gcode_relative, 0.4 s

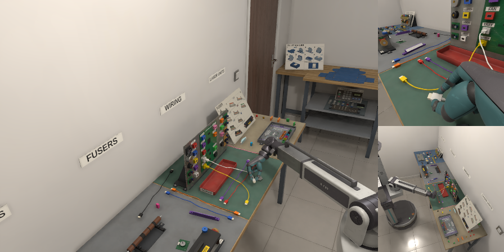R 553 -315 900, -18 62 -77, 96 27 0, 0, tips 17 36 122, 16 63 122, 7 32 72, -8 29 66, -17 31 58. Base. Camera 373 1015 1964, 34 -81 -47, -93 -35 -6

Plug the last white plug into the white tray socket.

G91 G1 X30.8 Y10.8 Z3.4 A0.1 B0.0 C-12.6 S0.0
M100 (thumb) -0.1 1.1 -0.8
M100 (middle) 0.0 0.4 -2.4
M100 (ring) 0.2 -0.3 -1.7
